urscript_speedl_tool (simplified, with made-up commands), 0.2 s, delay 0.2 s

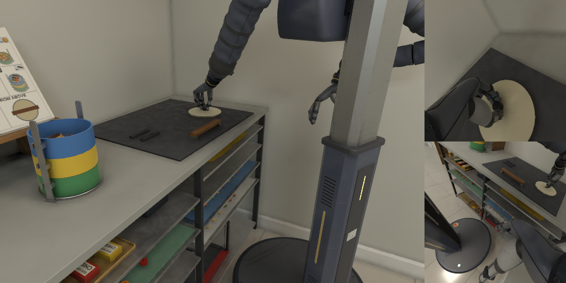R 458 374 1129, 15 92 -36, -97 21 13, 96, tips 15 -12 123, 21 106 124, 4 106 125, -13 107 122, -28 104 102. L -34 413 1420, 0 100 0, 74 0 -68, 16, tips 15 -29 125, 24 -59 126, 6 -60 125, -10 -41 64, -21 -39 57. Base. Camera 1253, 0 39 92, 100 0 0

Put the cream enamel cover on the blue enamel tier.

right: speedl(in_tool([0.000, 0.000, 0.000, 0.00, 0.00, 0.00]), a=5)
right: rq_move(0)
right: set_thumb([0.000, 0.000, 0.000])
right: set_index([0.000, 0.000, 0.000])
right: set_middle([0.000, 0.000, 0.000])
right: set_ring([0.000, 0.000, 0.000])
right: set_little([0.000, 0.000, 0.000])
left: speedl(in_tool([0.002, 0.000, -0.078, 0.00, 0.00, 0.00]), a=5)
left: rq_move(254)
left: set_thumb([0.000, 0.000, 0.000])
left: set_index([0.000, 0.000, 0.000])
left: set_middle([0.000, 0.000, 0.000])
left: set_ring([0.001, 0.000, -0.008])
left: set_little([-0.003, 0.005, -0.002])
set_base([0.000, 0.000, 0.00])
